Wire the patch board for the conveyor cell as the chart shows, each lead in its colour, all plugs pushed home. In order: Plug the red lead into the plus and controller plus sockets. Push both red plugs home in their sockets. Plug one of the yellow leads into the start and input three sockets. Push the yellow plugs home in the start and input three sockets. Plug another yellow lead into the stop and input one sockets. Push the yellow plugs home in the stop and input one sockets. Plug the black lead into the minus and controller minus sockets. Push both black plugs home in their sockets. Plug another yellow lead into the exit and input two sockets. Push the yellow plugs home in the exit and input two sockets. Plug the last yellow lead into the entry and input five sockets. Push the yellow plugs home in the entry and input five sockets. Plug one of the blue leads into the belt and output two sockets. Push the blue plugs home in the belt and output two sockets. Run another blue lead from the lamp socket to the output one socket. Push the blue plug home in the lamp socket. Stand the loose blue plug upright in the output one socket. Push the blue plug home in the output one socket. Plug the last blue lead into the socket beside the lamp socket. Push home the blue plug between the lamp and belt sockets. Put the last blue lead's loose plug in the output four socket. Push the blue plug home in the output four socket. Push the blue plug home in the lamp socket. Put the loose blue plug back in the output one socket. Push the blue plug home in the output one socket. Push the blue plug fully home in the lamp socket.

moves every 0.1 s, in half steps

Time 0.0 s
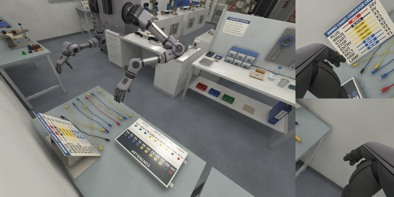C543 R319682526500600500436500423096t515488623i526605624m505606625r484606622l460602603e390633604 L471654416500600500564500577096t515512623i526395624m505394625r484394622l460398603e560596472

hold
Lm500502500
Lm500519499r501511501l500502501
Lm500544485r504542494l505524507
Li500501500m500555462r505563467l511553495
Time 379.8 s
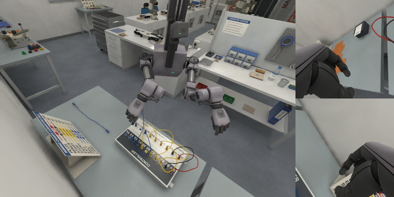C543 R488661370470596498463486408012t515527624i522565625m505544574r489540566l473538560e517671453 L609661355527595485504514599011t515472624i522435626m505457574r489460566l473462559e594670447

B487454454
B485446447
B482439440
B481436437
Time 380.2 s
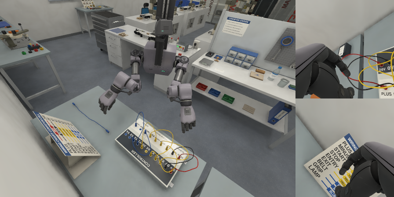C543 R443661391470595502450486415012t515527624i522565625m505544574r489540566l473538560e484671468 L560661358524595482519514597011t515472624i522435626m505457574r489460566l473462559e560670450

B480433434
B480433434
B480433434
B482438438
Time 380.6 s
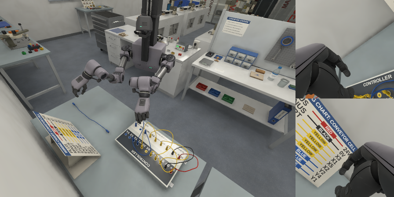C543 R389661427471595508434486426012t515527624i522565625m505544574r489540566l473538560e445671495 L498661373520595478537514592011t515472624i522435626m505457574r489460566l473462559e516670463

B484444444
B486450450
B488458459
B491467468
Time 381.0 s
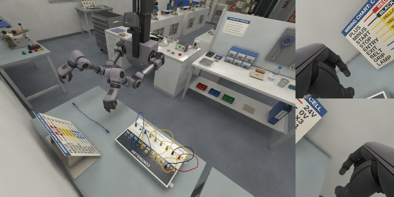C543 R354661461473596512424486436012t515527624i522565625m505544574r489540566l473538560e419671520 L453661392517595475550514586011t515472624i522435626m505457574r489460566l473462559e484670478

B494479479
B498490489
hold
hold
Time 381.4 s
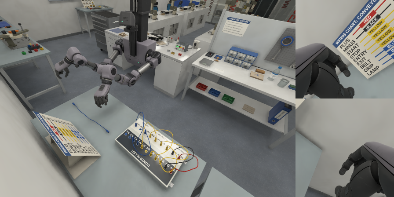C543 R345661471473596513422486439012t515527624i522565625m505544574r489540566l473538560e412671527 L441661398516595474553514584011t515472624i522435626m505457574r489460566l473462559e476670483

hold
hold
hold
hold
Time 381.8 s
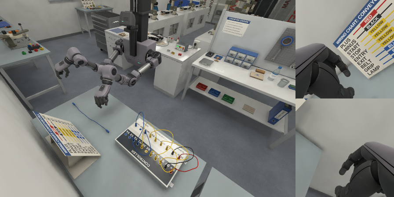C543 R345661470473595513422486439012t515527624i522565625m505544574r489540566l473538560e413671527 L442661397515595474553514584011t515472624i522435626m505457574r489460566l473462559e476670483

hold
R501522497506500506500 L497522499494498494500
R499548496512502514500 L493548500488498486500
R502578492519502521500 L488578501481496479500
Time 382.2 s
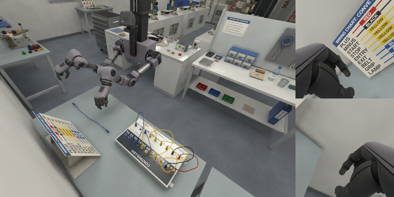C543 R345665470469594517422485439012t515527624i522565625m505544574r489540566l473538560e414674527 L442665397520594471553515583011t515472624i522435626m505457574r489460566l473462559e475674485

R502596489522502526500 L488594501476496475500
R503606486522502526500 L487606502476494475500
R503612486522502526500 L484614501478494474500
R504610488519502525500 L483612504479496476500
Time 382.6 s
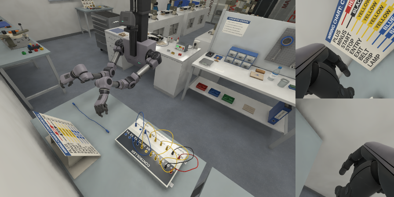C543 R345685468454583532424481438012t515527624i522565625m505544574r489540566l473538560e421685530 L440685397537583458553519583011t515472624i522435626m505457574r489460566l473462559e474687495

R505612489517502522500 L486612504481498479500
R506612491514500517500 L489610505484498484500
R504612492511500512500 L491612504488498489500
R501612494507500507500 L494612502492498491500
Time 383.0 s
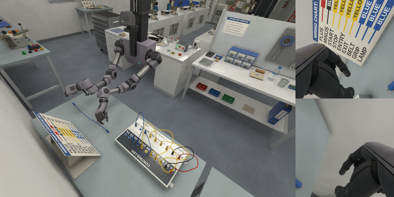C543 R346708466444572541426479436012t515527624i522565625m505544574r489540566l473538560e425693534 L437708397547573450554521582011t515472624i522435626m505457574r489460566l473462559e476696502

R501606497503500505500 L497608499
R499588498 L499588498497500499500
R499574498 L500574500
R500552500 L500552500
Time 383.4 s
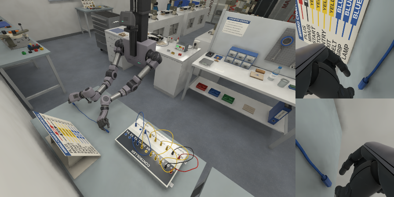C543 R346727466443570542426478436012t515527624i522565625m505544574r489540566l473538560e423695535 L437727397549570449553522581011t515472624i522435626m505457574r489460566l473462559e479700502

R500540500 L500540500
R500526500 L499524498
R500516500 L500516500
R500508500 L500506500
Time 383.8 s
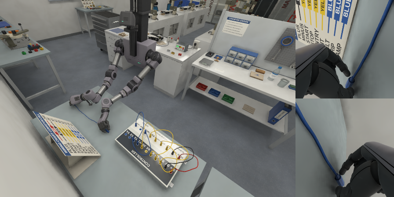C543 R346732466443571542426478436012t514528624i522565625m505544574r489540566l473538560e422695536 L437732397549570448554523581011t514472624i522435626m505457574r489460566l473462559e480701502

Rt502501501 Lt501500501
hold
hold
Rt503502500i500499500 Lt502499500i500502500
Rt503505500i500496500 Lt502495500i500505500
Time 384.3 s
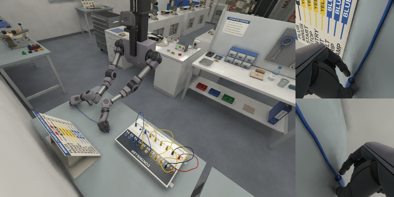C543 R346733466443571542426478436012t513528624i522565625m505544574r489540566l473538560e422695536 L437732397549570448554523581010t514471624i522436626m505457574r489460566l473462559e480701502

Rt502506500 Lt501495500
Ri499496500 Lt501495500i499505500
Rt503506500i500496500 Lt502495500i500505500
Rt503506500i500495500 Lt502495500i500505500
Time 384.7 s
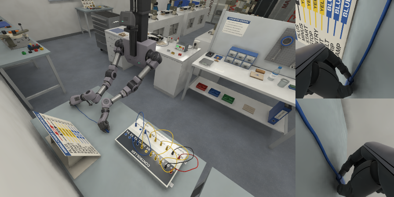C543 R346733466443571542426478436004t512533625i522560626m505544574r489540566l473538560e422695536 L437733397549570448554522581003t513467625i521441626m505457574r489460566l473462559e480701502

Rt503506500i500495500 Lt502499500i500502500
Rt502502499i500498499 Lt502498499i500503499m500500499r500500499l500500499
Rt502503499i500498499m500500499r500500499l500500499 Lm500500498r500500498
Rm500500498r500500498l500500498 Ll500500498
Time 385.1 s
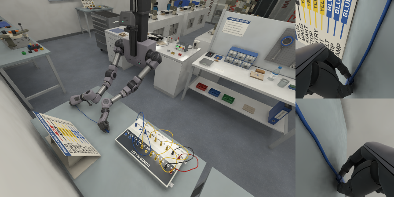C543 R346733466443571541426478436002t513534625i521559626m505544574r489540566l473538559e422695536 L437733397549570448554523581002t514467624i521442626m505456573r489460565l473462559e480701502

Li500502499m500500498
Rm500500498
hold
R498502501t502504499i500496499r500500499 Lt502496499i500504498
R497494499499500498500t502509497i499492497m500500498r500501498l500501498 L500492500503500501500t502492498i500509497m500500498r500499498l500499499
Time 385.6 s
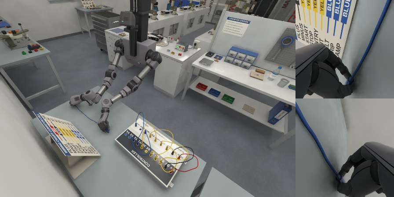C543 R346733466443571541426478436002t513535625i521559626m505544571r489540564l473538558e422695536 L437733397549570448554522581002t514466624i521442626m505456571r489460564l473462557e480701502

R496484498497500495500t503512496i499489496m500500497r500500497 L500482500505500504500t502489497i499512496m500500497r500500497l500500498
R494468492491500489500t502510497i499491497m500500497r500500497l500500498 L502464499511502509500t501490497i499509497m500500497r500500497l500500498
R491456487486498483500t502505498i500495498m500500497r500500497l500500498 L502454499517502515500t501494498i499505498m500500497r500500497l500500498
R492446484480498477500t502504499m500500497l500500498 L499440498522504519500t502495499m500500497l500499498
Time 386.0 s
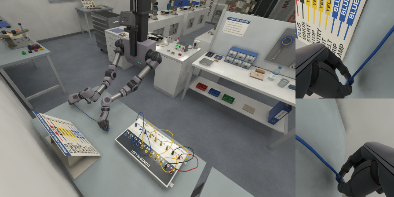C543 R345728464448577537425480437000t513536624i521558625m505544568r489540560l473538555e422694535 L437727397544577454553519582001t513465624i521443625m505456568r489460560l473462555e480700502

R491440482477498472500t502505499r500501498l500501498 L497434499527504523500t503494499i500506498r500499498
R494436480476498471500t502505499i500496499 L496430501530504523500t502493498i499508497m500499498r500499498l500499498
R494436477477498470500t502507498i500495498 L492430503530504523500t502491497m500499498r500499498l500499498
R498436475476498471500t502505499i500496499 L489432505530506523500t502490497i499510496m500499498r500499498
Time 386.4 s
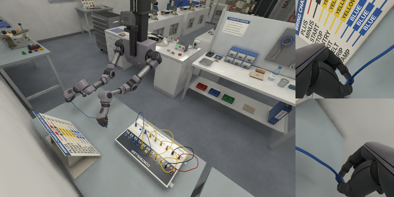C543 R344716460464591522423485439001t513535624i521559625m505544566r488541558l473539553e419690533 L436714398529591469553512584001t513465624i521443625m505456565r488459558l472461553e478694497

R501434476476498471500t501505499i499495499 L488430508531506525500t502489497i499511496l500499498
R505438472476498471500 L487432509531504525500m500500499r500499499
R509438470474498469500i500494498 L483432511531504525500m500500499r500499499
R510440469476498471500t501507498i499493497 L481434511531504525500t503490497
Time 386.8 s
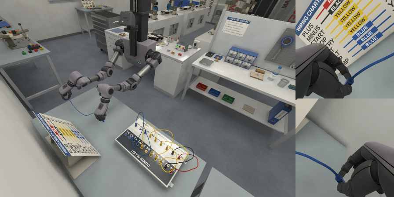C543 R345703453484599505421490440001t513535624i521558626m505544566r488541558l473539553e414682531 L432701401512599489555503583001t512465624i521443625m505455563r488457556l472460551e478685489

R512438468476496471500t502506498i500495498 L477432513531504525500
R517440464476496471500t502505499i500496499 L474434515530504523500
R518438462474498469500 L472434519531504525500
R523440458474498469500t501505499 L468436521531506525500
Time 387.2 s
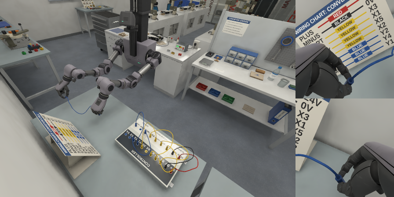C543 R350691445505599487421496439001t513535624i521559626m505544566r488541558l473539553e410673529 L426687405494599510558495581001t512465624i521443625m505455563r488457556l472460551e478674482

R527440458474498469500t501506498i500494498 L466436521531506525500
R532440454474498469500t501505498i500495498 L461434524531504525500
R534440453474498469500t501506498i499494498 L457436526531504525500
R537444451476498471500t501507498i499493497 L454438528531504525500
